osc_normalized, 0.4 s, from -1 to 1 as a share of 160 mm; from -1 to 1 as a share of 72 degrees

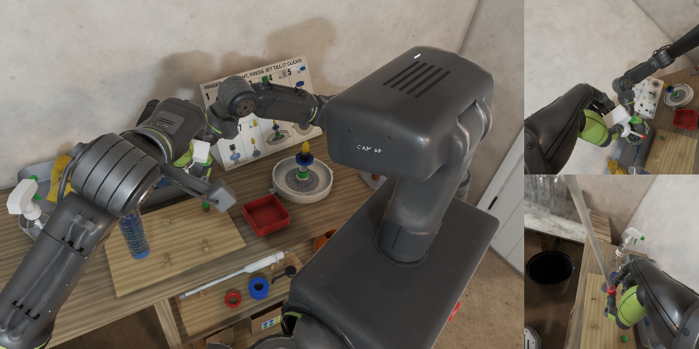R 466 16 1111, -11 18 -98, 68 73 6, 3, tips 16 34 106, 18 58 109, 7 45 63, -10 43 56, -22 42 51. L 344 82 1322, 41 -35 -84, -31 81 -49, 21, tips 19 -27 124, 22 -65 126, 4 -63 124, -11 -61 121, -27 -60 109. Base. Camera -39 350 1694, 48 -55 -68, -75 -67 1

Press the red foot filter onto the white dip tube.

[0.006, -0.008, -0.013, 0.000, 0.000, 0.000, 1.00, 0.000, 0.000, 0.000, 0.000, 0.000, 0.000, 0.000, 0.000, 0.000, 0.000, 0.000, 0.000, 0.000, 0.000, 0.000, -0.005, 0.004, 0.010, 0.000, 0.000, 0.000, 0.86, 0.000, 0.000, 0.000, 0.000, 0.000, 0.000, 0.000, 0.000, 0.000, 0.000, 0.000, 0.000, 0.000, 0.000, 0.000, 0.000, 0.000, 0.000]
